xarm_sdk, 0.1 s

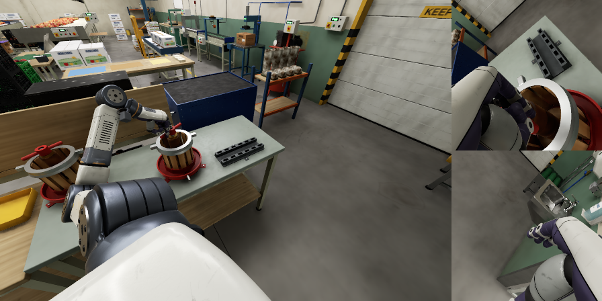R 490 -427 548, 0 0 -100, 100 0 0, 96, tips 15 -12 123, 21 106 124, 4 106 125, -13 107 122, -28 104 102. L 256 638 245, 8 -1 -100, -98 16 -9, 0, tips 21 -44 80, 17 -52 125, 6 -44 75, -10 -40 66, -22 -38 60. Head 50 43. Camera 103 62 649, 48 56 -68, 76 -65 0
right.set_servo_cartesian([490.2, -427.1, 548.5, 180.0, -0.1, 90.0])
right.set_gripper_position(850)
right.move_thumb(14.9, -12.0, 123.1)
right.move_index(21.1, 105.6, 124.2)
right.move_middle(3.9, 106.3, 125.3)
right.move_ring(-12.5, 106.7, 121.6)
right.move_little(-28.1, 104.4, 102.2)
left.set_servo_cartesian([256.5, 638.1, 245.1, -175.1, 0.1, -99.5])
left.set_gripper_position(0)
left.move_thumb(21.4, -43.7, 80.4)
left.move_index(16.7, -51.9, 125.5)
left.move_middle(5.7, -43.6, 74.6)
left.move_ring(-10.1, -39.9, 66.4)
left.move_little(-22.4, -38.5, 60.0)
head.move(49.6, 42.5)

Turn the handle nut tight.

right.set_servo_cartesian([490.7, -425.9, 548.4, 180.0, 0.0, 90.0])
left.set_servo_cartesian([264.7, 684.9, 244.2, -175.3, -0.1, -99.6])
left.move_thumb(21.3, -44.1, 80.9)
left.move_index(16.9, -50.4, 125.0)
left.move_middle(5.7, -43.6, 74.5)
left.move_ring(-10.0, -39.7, 66.6)
left.move_little(-22.2, -38.4, 60.6)
head.move(49.5, 42.5)
